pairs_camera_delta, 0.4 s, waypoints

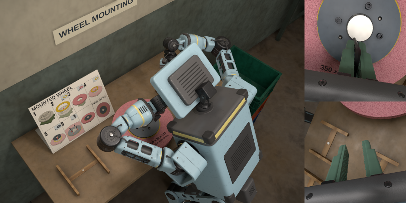R 99 -120 1982, -1 93 37, -98 -8 18, 24. L -26 96 1856, -27 41 87, 66 -58 48, 6. Base. Camera 1733, 6 -58 -81

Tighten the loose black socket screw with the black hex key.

R: position x=+0 y=+0 z=+0 rotation rx=+0.0 ry=-0.1 rz=+0.0 | L: position x=-13 y=-10 z=+5 rotation rx=+1.9 ry=-11.0 rz=-13.4 grip=-5 | base forward=+0 left=+0 turn_left=+0.0
